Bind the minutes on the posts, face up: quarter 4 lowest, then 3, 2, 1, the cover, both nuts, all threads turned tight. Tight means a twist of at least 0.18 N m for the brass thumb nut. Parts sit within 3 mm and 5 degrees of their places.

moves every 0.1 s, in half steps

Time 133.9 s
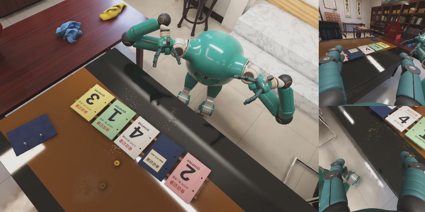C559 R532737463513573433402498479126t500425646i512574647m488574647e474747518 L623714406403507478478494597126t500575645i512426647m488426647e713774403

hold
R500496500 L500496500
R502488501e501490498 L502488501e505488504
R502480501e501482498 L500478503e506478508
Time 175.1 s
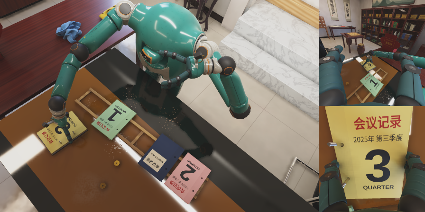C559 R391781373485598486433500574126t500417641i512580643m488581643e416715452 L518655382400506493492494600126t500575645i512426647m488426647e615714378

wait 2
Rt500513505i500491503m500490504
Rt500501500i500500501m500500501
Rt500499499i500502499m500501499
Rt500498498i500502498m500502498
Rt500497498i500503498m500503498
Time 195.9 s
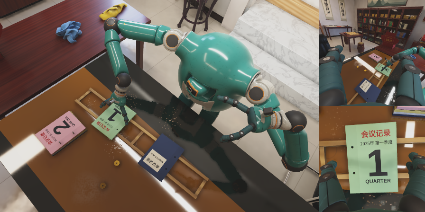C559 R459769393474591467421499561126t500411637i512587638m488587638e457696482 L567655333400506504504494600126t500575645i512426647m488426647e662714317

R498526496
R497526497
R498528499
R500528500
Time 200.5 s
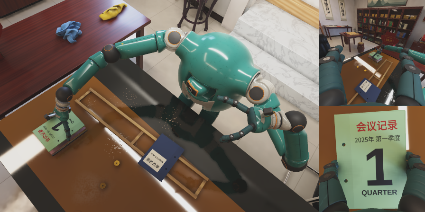C559 R391770373470590469430501571126t500417640i512580643m488581642e458706446 L567655333400506504504494600126t500575645i512426647m488426647e662714317

R498512496
R500514494
R500510497
R500512500
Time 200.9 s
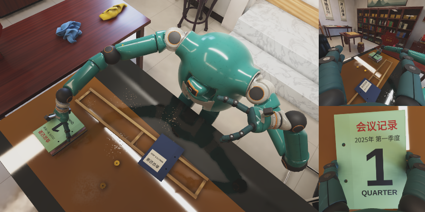C559 R391772372470590469430502571126t500416640i512580643m488581642e458707444 L567655333400506504504494600126t500575645i512426647m488426647e662714317

R500518500
R500518500
R500518500
R500520500
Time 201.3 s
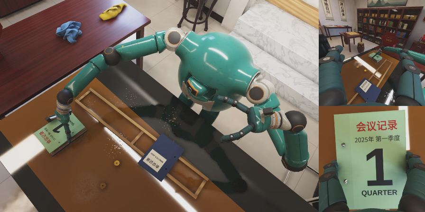C559 R391775372470590469430502571126t500416640i512580643m488581642e459709443 L567655333400506504504494600126t500575645i512426647m488426647e662714317

R502520501
R502520501
hold
hold
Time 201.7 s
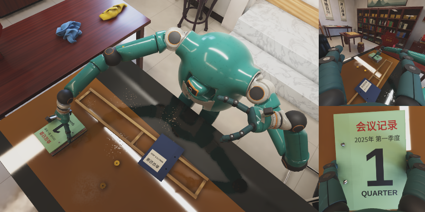C559 R391776372471590467430503571126t500416640i512580643m488581641e459710443 L567655333400506504504494600126t500575645i512426647m488426647e662714317

hold
R503508503506500505500
R502500504505502507500
R502496501
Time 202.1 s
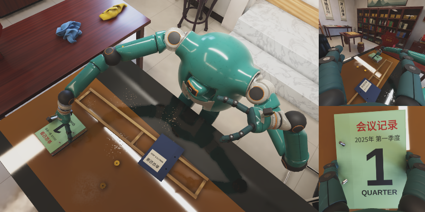C559 R391777372469590469430501572126t500417640i512580643m488581642e459710444 L567656333400507504504494600126t500575645i512426647m488426647e662714317

R500492500
R500504500
R500514497502500501500
R501512498
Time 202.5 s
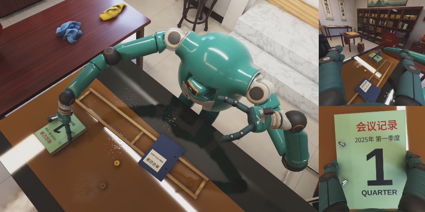C559 R391777372468590470431500572126t500416640i512580643m488581642e459710444 L567655333400506504504494600126t500575645i512426647m488426647e663714317

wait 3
R500504500t500511505i500491503m500493503
Rt500501500i500500501m500500501
Rt500499499i500501499m500501499
Rt500497498i500502498m500502498
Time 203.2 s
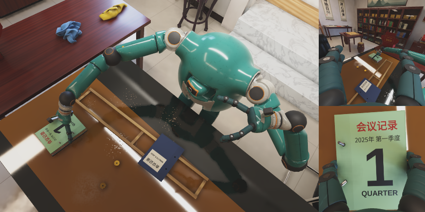C559 R391777372468590470431499572126t500415639i512582642m488584641e459710444 L567655333400506504504494600126t500575645i512426647m488426647e662714317

Ri500502498
Rm500501499
R500496500
R500490500
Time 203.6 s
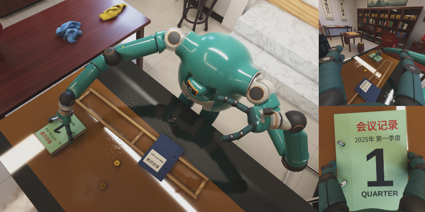C559 R392778372468590470431499572126t500413638i512584640m488585639e459710444 L567655333400506504504494600126t500575645i512426647m488426647e662714317

R499480502i500501499
R499472502t500499500i500503499m500501500
R500464500i500503498m500502499
R500460500
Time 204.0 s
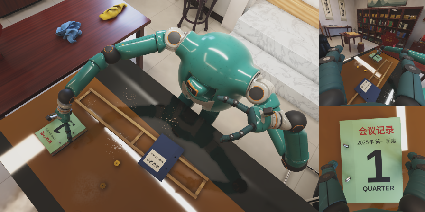C559 R391772372468590470431499572126t500412637i512586639m488586639e458707446 L567655333400506504504494600126t500575645i512426647m488426647e662714317

R507460501
R521464497m500501500
R543468492i500501500
R568474487500498500500
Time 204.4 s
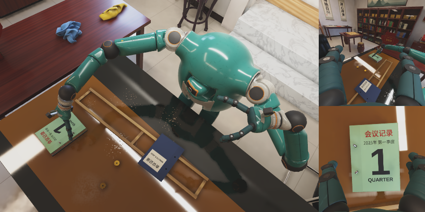C559 R396763371467590470431499572126t500412638i512587638m488587638e456703450 L567655333400506504504494600126t500575645i512426647m488426647e662714317

R594480485
R613484480497496500500
R625488479
R629490477500496500500
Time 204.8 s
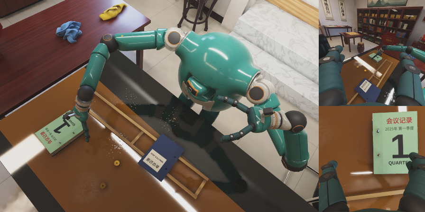C559 R419759367467589468429499571126t500412638i512588638m488587638e455700457 L567655333400506504504494600126t500575645i512426647m488426647e662714317

R631492474500494500500
R630496473497494500500
R628498475497496500500
R628500475499496502500
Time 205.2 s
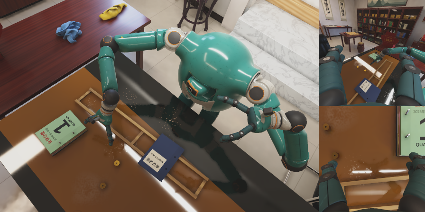C559 R448758361467588465427500568126t500412638i512588638m488587638e456702454 L567655333400506504504494600126t500575645i512426647m488426647e662714317

R627502473499494502500
R627504473497494500500
R627504473497496500500
R628506472499496502500
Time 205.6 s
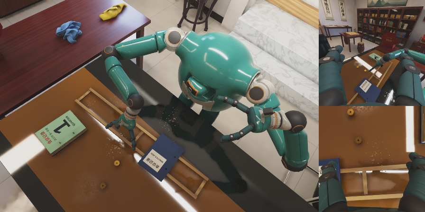C559 R475759355467587462425500566126t500412638i512588638m488587638e459708442 L567655333400506504504494600126t500575645i512426647m488426647e662714317

R628508472499494502500
R625510472499494502500
R622514472499496502500
R621516471499498502500
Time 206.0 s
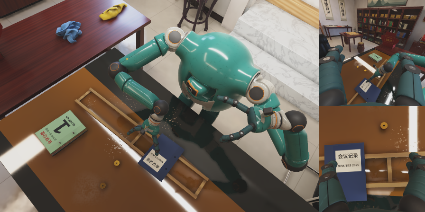C559 R503761348467586460422500563126t500412638i512588638m488587638e469715422 L567655333400506504504494600126t500575645i512426647m488426647e662714317

R610518472499498502500e559510417
R593520473e552492426
R566522477499498502500e541496448
R541526482
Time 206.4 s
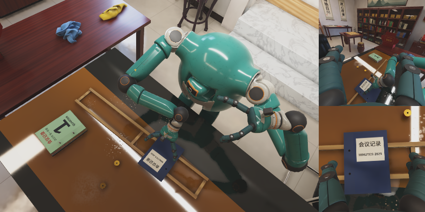C559 R524766342467585459422499562126t500412638i512588638m488587638e481716406 L567655333400506504504494600126t500575645i512426647m488426647e662714317

R522520487498498499500
R508510494
hold
hold
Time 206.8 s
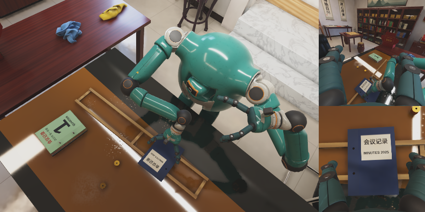C559 R527768341467585458421500561126t500412638i512588638m488587638e484718405 L567655333400506504504494600126t500575645i512426647m488426647e662714317

R498514496507500495500t500498499i500501499m500502499
R496526492512500492500
R496530492513500490500
R497530495512500492500t500499499i500501499
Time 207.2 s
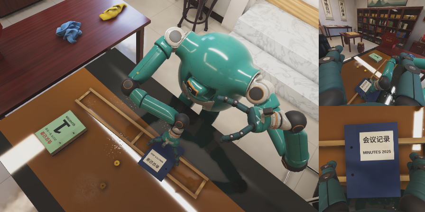C559 R526773340472589465421499562126t500410637i512588638m488589638e484719405 L567655333400506504504494600126t500575645i512426647m488426647e662714317

R498530496507500495500t500500499
R498528499503500497500
R500524500
R499522502
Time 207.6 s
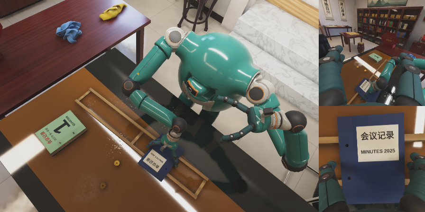C559 R526779339474591468421499561126t500410636i512589637m488589638e485722406 L567655333400506504504494600126t500575645i512426647m488426647e662714317

R500516500
R501512498
hold
hold
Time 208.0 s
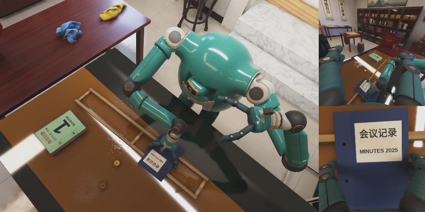C559 R526782339474591468421499561126t500410636i512589637m488589638e485723406 L567655333400506504504494600126t500575645i512426647m488426647e662714317

hold
Rt500507506i500492506m500493505
Rt500510507i500490507
Rt500506504i500495504m500497502
Ri500499500m500495502
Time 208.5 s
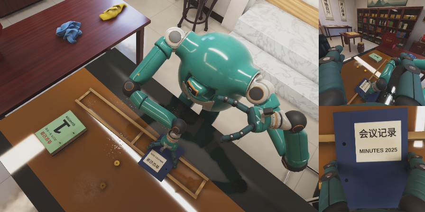C559 R526782339474591468421499561126t500414639i512585641m488587639e485723406 L567655333400506504504494600126t500575645i512426647m488426647e662714317

Rt500512506i500493503m500488506
Rt500522509i500485506m500481508
Rt500530511i500479508m500476510
Rt500529510m500476509
R499500502
R499494502
R500482500
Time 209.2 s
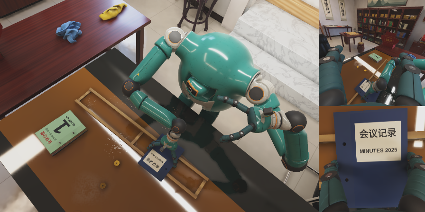C559 R526781339474591468421499561126t500416640i512583641m488585640e485723406 L567655333400506504504494600126t500575645i512426647m488426647e662714317

R500468497
R492460501
R479462506
R460466511
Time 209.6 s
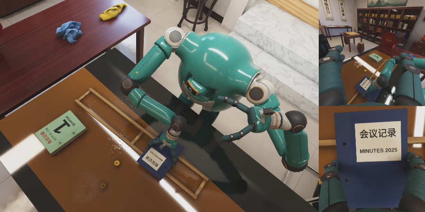C559 R524774340474591468421500561126t500416640i512583641m488585640e482719406 L567655333400506504504494600126t500575645i512426647m488426647e662714317

R436468514500502500500
R411470519
R392474527500504500500
R381480530
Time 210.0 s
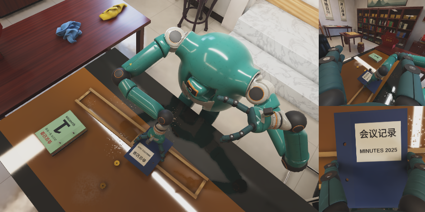C559 R505767344473591468422500563126t500416640i512583641m488585640e471713417 L567655333400506504504494600126t500575645i512426647m488426647e662714317

R378482531500504500500
R376486529
R375488528500504500500
R375492528500506500500
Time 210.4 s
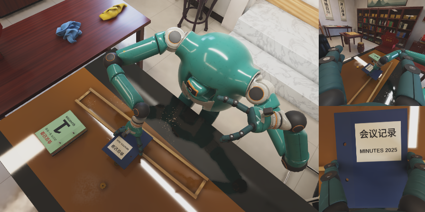C559 R478764351473591468424500565126t500416640i512583641m488585640e460707435 L567655333400506504504494600126t500575645i512426647m488426647e662714317

R373492530500506500500
R373494530500504500500
R376496529500504500500
R376496529500504500500
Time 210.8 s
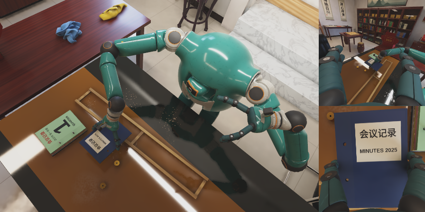C559 R450763358472591470426500567126t500416640i512583641m488585640e456702448 L567655333400506504504494600126t500575645i512426647m488426647e662714317

R373498530500504500500
R371500530499506502500
R373504530
R375506528500504500500t500527509i500480507m500476509
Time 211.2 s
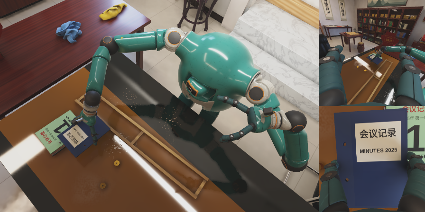C559 R422763365471591470428500570126t500416640i512583641m488585640e455701454 L567655333400506504504494600126t500575645i512426647m488426647e662714317

R378510528502504501500
R390512522
R405514520499502502500
R427518515499502502500
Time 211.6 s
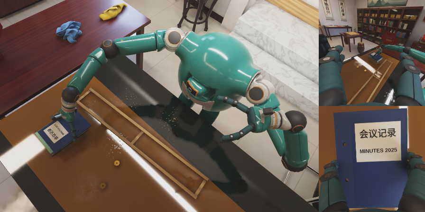C559 R398766370471591471430500571126t500416640i512583641m488584640e456703448 L567655333400506504504494600126t500575645i512426647m488426647e662714317

R453522510
R476518504
R490508502
hold
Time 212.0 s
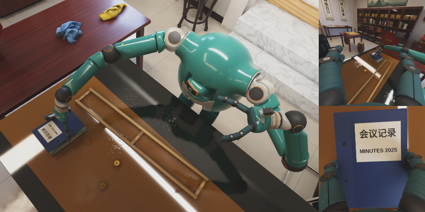C559 R392769372471591471430500571126t500416640i512583641m488584640e458705444 L567655333400506504504494600126t500575645i512426647m488426647e662714317

hold
hold
R503502503499500502500
R505504504
R503508503
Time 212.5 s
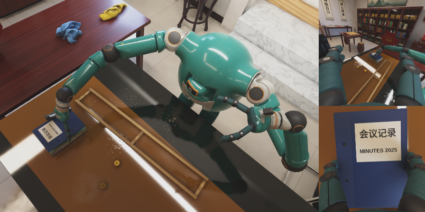C559 R392770373470591471430500571126t500416640i512583641m488584640e457705445 L567655333400506504504494600126t500575645i512426647m488426647e662714317

R501512498
R500512497
R498512496
R498512499
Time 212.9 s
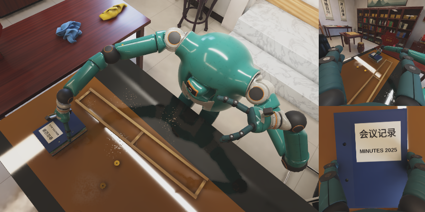C559 R392772372470591471430500571126t500416640i512583641m488584640e458707444 L567655333400506504504494600126t500575645i512426647m488426647e662714317

R500512500
R502516501
R500518500
R500512500
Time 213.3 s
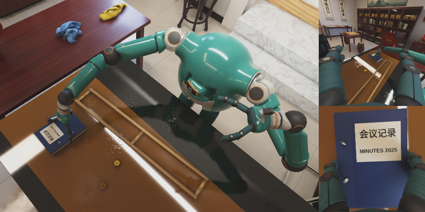C559 R392776372470591471430500571126t500416640i512583641m488584640e458708443 L567655333400506504504494600126t500575645i512426647m488426647e662714317

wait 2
Rt500520508i500485506m500482508
Rt500507503i500495502m500494503
R500504500t500499500i500501500m500501500
Rt500498499i500502499m500502499
Rt500498498i500503498m500502498
Rt500497497i500504497m500503497
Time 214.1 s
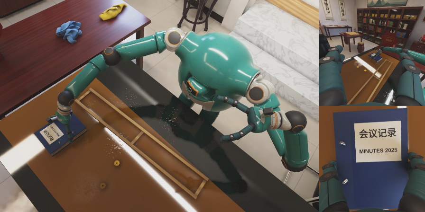C559 R392776372470591471430499571126t500412638i512585640m488588639e458709443 L567655333400506504504494600126t500575645i512426647m488426647e662714317

Rt500496497i500504497m500503497
Rt500497498
R500498500t500499499m500501500
R500492500m500499501
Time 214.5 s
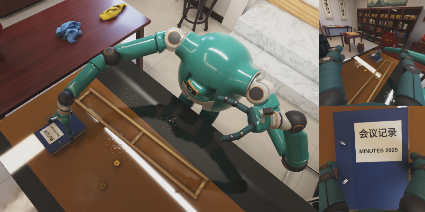C559 R392776372470591471430500571126t500409635i512589637m488591636e458709443 L567655333400506504504494600126t500575645i512426647m488426647e662714317

R500486500m500499501
R500480500
R500474500
R500468500
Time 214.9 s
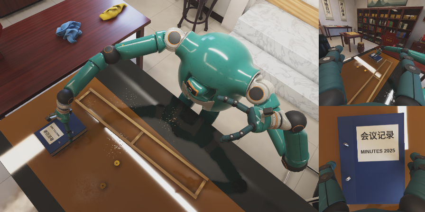C559 R392772372470591471430500571126t500409635i512589637m488590637e458707444 L567655333400506504504494600126t500575645i512426647m488426647e662714317

R500468500
R502480501
hold
hold
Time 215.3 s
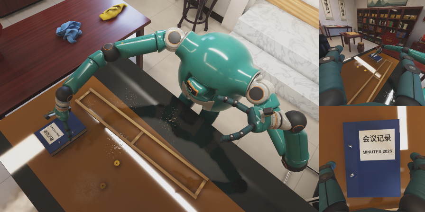C559 R392768372470591471430500571126t500409635i512589637m488590637e457704445 L567655333400506504504494600126t500575645i512426647m488426647e662714317

hold
R514494502509482502500t500503503i500495504m500494504
R531488503520462504500t500510507i500487508m500487508
R547482506531450497500t500511508i500487508m500487508
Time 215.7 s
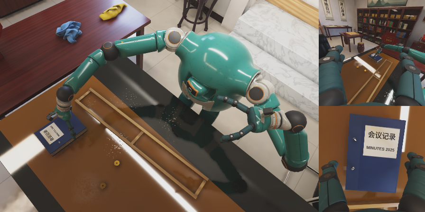C559 R397766373474593475418492557126t500415640i512582642m488582642e457703446 L567655333400506504504494600126t500575645i512426647m488426647e662714317

R563482506537444487500t500513507i500487506m500488506
R571482505539442481500t500511504i500488503m500489503
R573486506539442478500t500510503i500490502m500490502
R559496505530446480500i500487501m500487501
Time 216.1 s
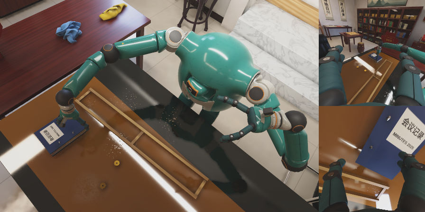C559 R412763374494600495401495515122t500429646i512568647m488568646e458699438 L567655333400506504504494600126t500575645i512426647m488426647e662714317

R541508503517452486500t500503500i500487500m500487500
R522510502509470492500t500504500i500488500m500488500
R506504502t500510500i500489500m500488500
Rt500510500i500488500m500488500
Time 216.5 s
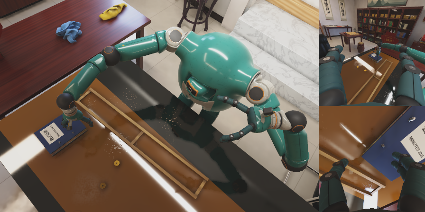C559 R416764375500600501400500497099t500437646i512553647m488553647e459699435 L567655333400506504504494600126t500575645i512426647m488426647e662714317

Rt500510499i500488500m500488500
Rt500509499i500488500m500488500
Rt500509500i500488500m500488500 B500499503
Rt500509500i500488500m500488500 B500497513
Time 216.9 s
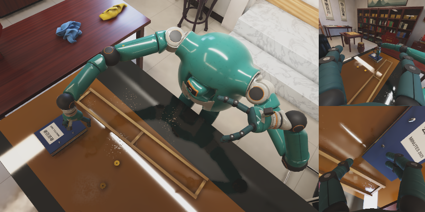C559 R417764374500600501400500496073t500448646i512538647m488538647e459699435 L567655333400506503503494600126t500575645i512426647m488426647e663714317

Rt500510500i500494500m500490500 B500493528
Rt500511500i500495500m500495500 B500490542
Rt500510500i500496500m500497500 B501487554
Rt500512500m500498500 B501485563
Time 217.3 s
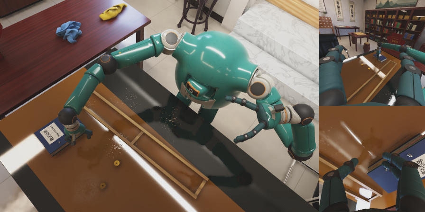C559 R423764353500600501402500482054t500460646i512532647m488531647e457699421 L578655333401506489489494599126t500575645i512426647m488426647e673714329

Rt500502500m500497500 B501483569
Rt500509498i500491498m500491498 B501483572
Rt500502500i500499500m500499500 B501483571
Rt500510499i500494499m500495499 B501484568
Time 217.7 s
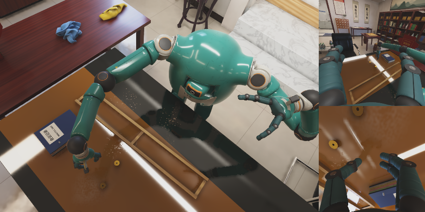C559 R439764322500600501408500462042t500468645i512527646m488527646e457699396 L594655337405506468468494595126t500575645i512426647m488426647e688714353

Rt500501501i500504501m500504501 B501485561
B501488550
B500491538
Rt500499500 B500494525
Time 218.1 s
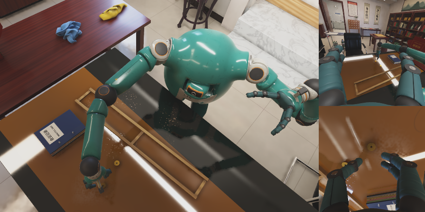C559 R452764304500600501414500449043t500469646i512530647m488529647e461699378 L604655341411506455455494589126t500575645i512426647m488426647e695714372

B500498511
hold
hold
hold
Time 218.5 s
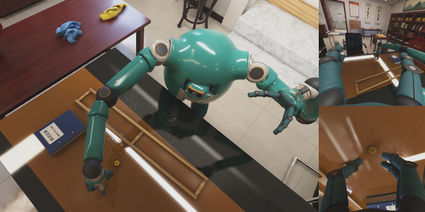C559 R454764303499600501415500448044t500469645i512530647m488530647e461699376 L605655341411506454454494589126t500575645i512426647m488426647e696714374

hold
R500516500
R501532498
R503546497
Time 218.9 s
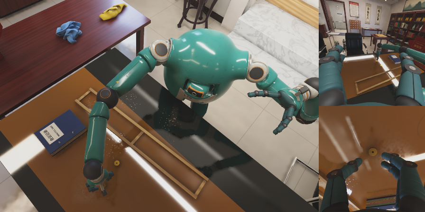C559 R454769303500600501415500448044t500469645i512530647m488530647e462701376 L605655341411506454454494589126t500575645i512426647m488426647e696714374

R500552497
R500548497
R500536497
R501530498498500499500
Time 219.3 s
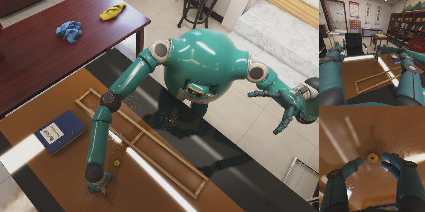C559 R454778303500600501415500448044t500469645i512530647m488530647e465706374 L605655341411506454454494589126t500575645i512426647m488426647e696714374

R500524500
R501518498
R501512498
R500506500
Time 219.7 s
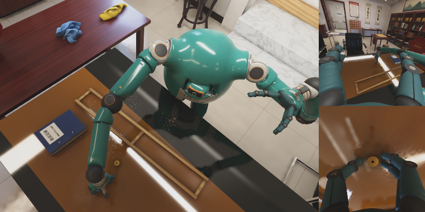C559 R454781302500600500415500448043t500469645i512530647m488529647e466708374 L605655341411506454454494589126t500575645i512426647m488426647e696714374

hold
Rm500501500
hold
Rt500504500i500496500m500496500
Rt500512500i500488500m500489500
Rt500512500m500488500
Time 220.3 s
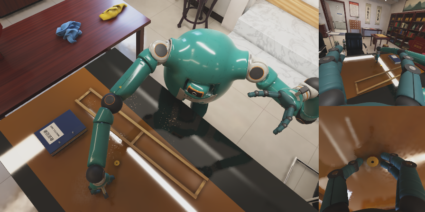C559 R454781302500600500415500448036t500473646i512526647m488526646e466708374 L605655341411506454454494589126t500575645i512426647m488426647e696714374

Rt500509498i500493499m500494499
Rt500518494i500486496m500486496
Rt500519492i500485495m500485495
Rt500515494i500488496
